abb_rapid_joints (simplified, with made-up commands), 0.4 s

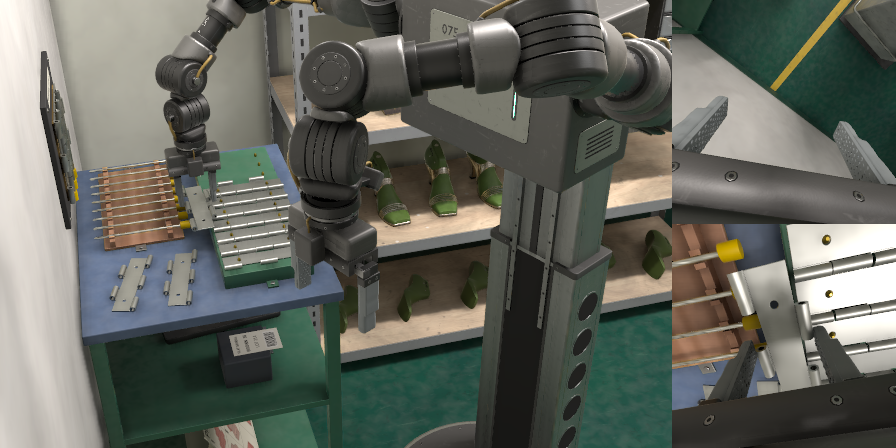R joints 65 85 -106 92 -48 -3 30, 295 -637 74, 0 0 -100, -91 41 0, 59. L joints 121 14 -123 79 -72 34 151, 601 185 414, 0 0 -100, 0 100 0, 110. Torso joints 883. Base. Camera 1184 882 1105, -54 -64 -54, -75 66 -2
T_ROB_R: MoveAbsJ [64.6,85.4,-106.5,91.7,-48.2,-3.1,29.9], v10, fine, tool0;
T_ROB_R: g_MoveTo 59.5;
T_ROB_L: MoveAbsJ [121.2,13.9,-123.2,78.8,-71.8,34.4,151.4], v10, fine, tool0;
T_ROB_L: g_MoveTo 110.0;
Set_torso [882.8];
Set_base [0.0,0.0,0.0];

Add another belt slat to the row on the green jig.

T_ROB_R: MoveAbsJ [58.1,93.9,-108.5,92.0,-39.7,0.4,-27.2], v300, fine, tool0;
T_ROB_R: g_MoveTo 47.5;
